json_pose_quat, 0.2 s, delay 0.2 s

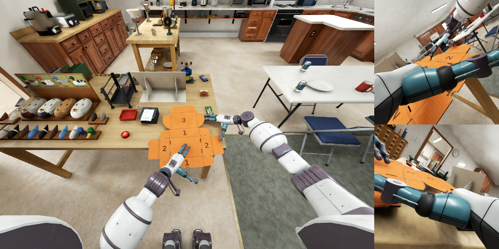R 730 -208 782, 18 37 -91, 39 82 41, 119, tips 154 11 55, 35 164 134, 6 172 141. L 442 42 776, 37 -11 -92, -83 41 -38, 119, tips 154 -11 55, 34 -164 134, 6 -172 141. Base. Head 0 50. Camera 120 0 1534, 64 0 -77, 0 -100 0
{"right": {"position": [0.730, -0.208, 0.782], "rotation": [0.048, 0.213, 0.954, 0.206], "gripper": 0.119, "thumb": [0.154, 0.011, 0.055], "index": [0.035, 0.164, 0.134], "middle": [0.006, 0.172, 0.141]}, "left": {"position": [0.442, 0.042, 0.776], "rotation": [0.128, -0.521, 0.831, -0.149], "gripper": 0.119, "thumb": [0.154, -0.011, 0.055], "index": [0.034, -0.164, 0.134], "middle": [0.006, -0.172, 0.141]}, "base": [0.000, 0.000, 0.000], "head": [-0.001, 0.872]}

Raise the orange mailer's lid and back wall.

{"right": {"rotation": [0.048, 0.213, 0.954, 0.207], "thumb": [0.154, 0.010, 0.055], "middle": [0.007, 0.172, 0.141]}, "left": {"position": [0.481, 0.033, 0.767], "rotation": [0.121, -0.519, 0.832, -0.153], "thumb": [0.154, -0.010, 0.056], "index": [0.034, -0.163, 0.134], "middle": [0.006, -0.172, 0.140]}}
